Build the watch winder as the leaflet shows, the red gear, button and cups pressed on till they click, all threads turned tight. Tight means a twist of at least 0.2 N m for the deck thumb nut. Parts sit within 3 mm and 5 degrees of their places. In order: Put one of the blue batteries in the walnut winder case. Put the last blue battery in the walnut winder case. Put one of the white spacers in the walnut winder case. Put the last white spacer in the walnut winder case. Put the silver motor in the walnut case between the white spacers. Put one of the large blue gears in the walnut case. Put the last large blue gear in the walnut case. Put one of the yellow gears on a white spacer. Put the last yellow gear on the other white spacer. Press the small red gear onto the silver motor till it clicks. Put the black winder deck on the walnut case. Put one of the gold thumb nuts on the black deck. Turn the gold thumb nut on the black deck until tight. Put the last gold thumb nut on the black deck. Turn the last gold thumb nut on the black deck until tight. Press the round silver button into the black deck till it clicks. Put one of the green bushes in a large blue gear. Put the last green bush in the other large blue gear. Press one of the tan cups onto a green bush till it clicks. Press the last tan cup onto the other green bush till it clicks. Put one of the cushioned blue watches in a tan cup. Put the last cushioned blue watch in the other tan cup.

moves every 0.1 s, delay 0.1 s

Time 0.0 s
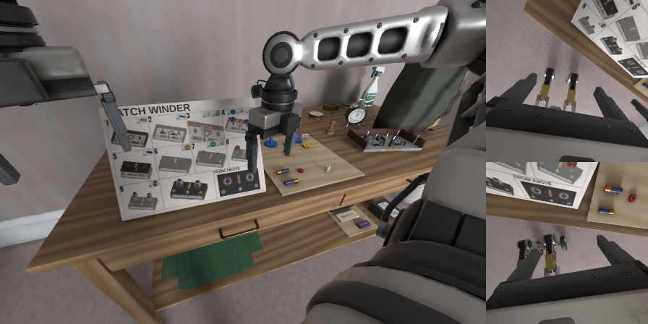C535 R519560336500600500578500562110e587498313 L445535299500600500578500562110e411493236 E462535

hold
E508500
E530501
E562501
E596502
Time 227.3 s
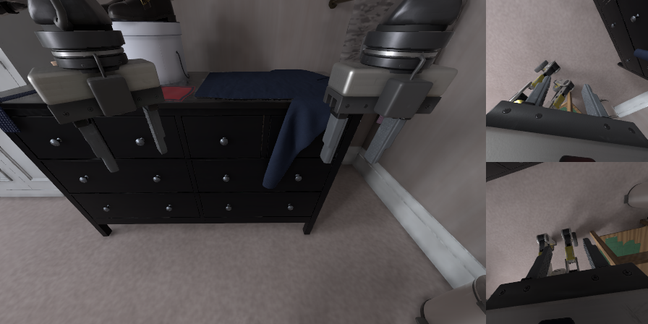C538 R544542305500600500600500500060e608497273 L461542305500600500576500565061e397508280 E500538

B509500484
B513500478
B516499472
B519499467
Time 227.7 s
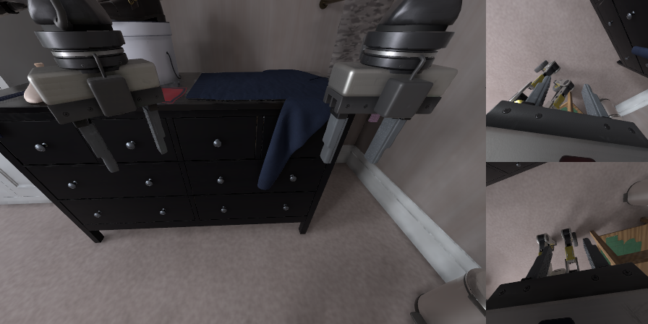C538 R544542305500600500600500500060e608497273 L461542305500600500576500565061e397508280 E500538

R501500500 L501500501 B522499462
B525499456
B528499451
B530499446
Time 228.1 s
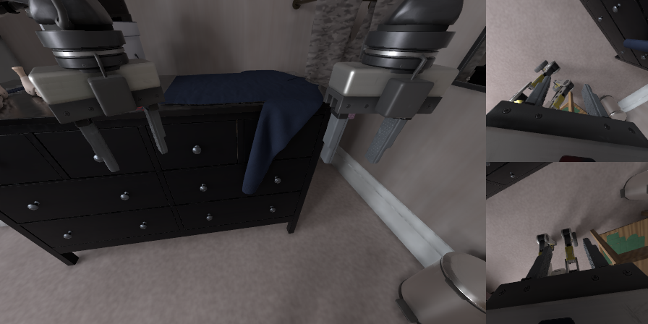C538 R544542305500600500600500500060e608497272 L462542305500600500576500565061e397508280 E500538

B532498442
B535498438
R501501500 L501500500 B538498434
B539498430
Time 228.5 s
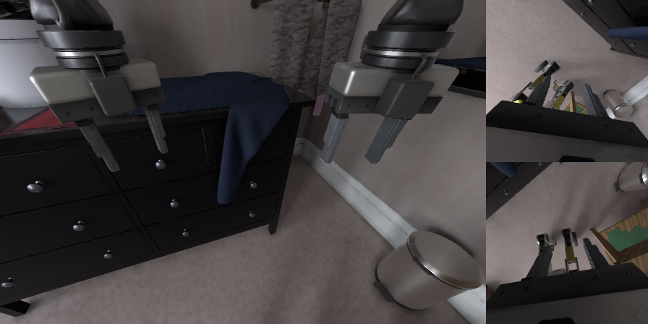C538 R544542305500600500600500500060e608497273 L462542305500600500576500565061e397508280 E500538

B541497427
B543497424
B544497421
B545496419
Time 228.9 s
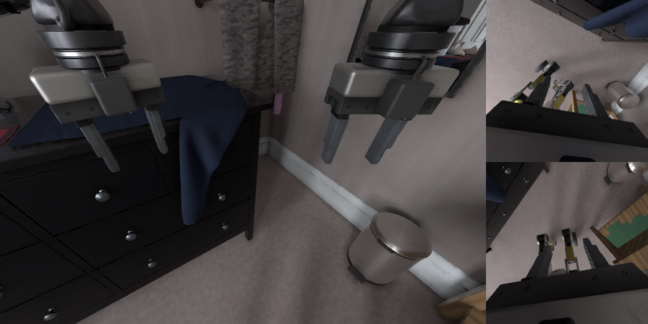C538 R544542305500600500600500500060e608497272 L462542305500600500576500565061e397508280 E500538

B547496417
R501500500 L501500500 B548496416
B548496415
B548496414
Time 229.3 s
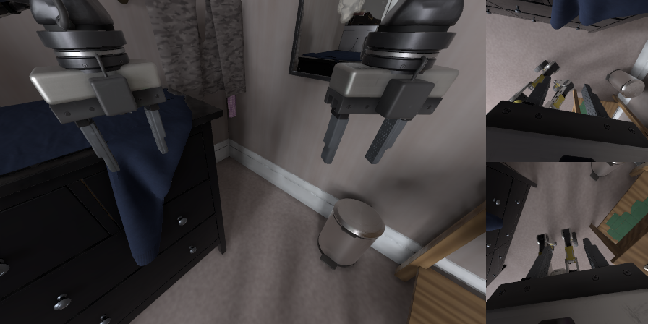C538 R544542304500600500600500500060e608497272 L462542305500600500576500565061e397508280 E500538

B548496413
B549497413
B549497414
B548496415
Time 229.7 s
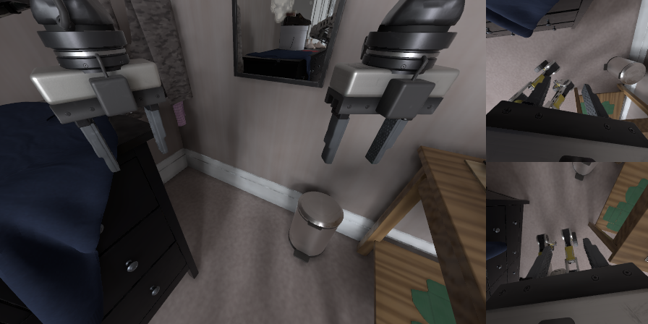C538 R544542304500600500600500500060e608497272 L462542305500600500576500565061e397508280 E500538

B547496416
B546496418
B545497420
B543497423
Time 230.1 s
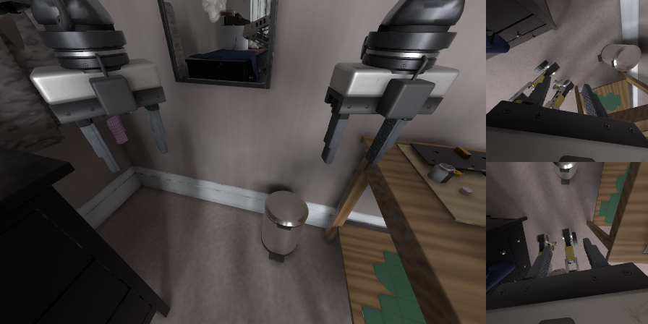C538 R544542304500600500600500500060e608497272 L462542305500600500576500565061e397508280 E500538

B542497425
B540497428
B539498431
B537498435
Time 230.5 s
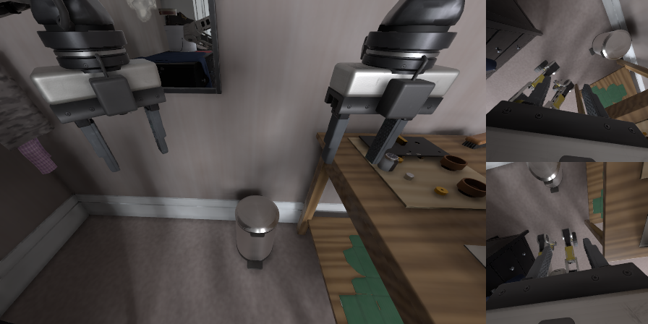C538 R544542304500600500600500500060e608497272 L462542305500600500576500565061e397508280 E500538

B534498440
B531498444
B529499448
B527499453
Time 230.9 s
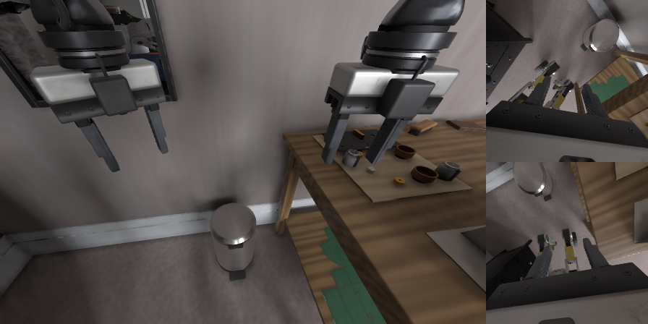C538 R544542304500600500600500500060e608497272 L462542305500600500576500565061e397508280 E500538

R499500500 B524499459
B520499464
B517500469
L499500499 B514500474
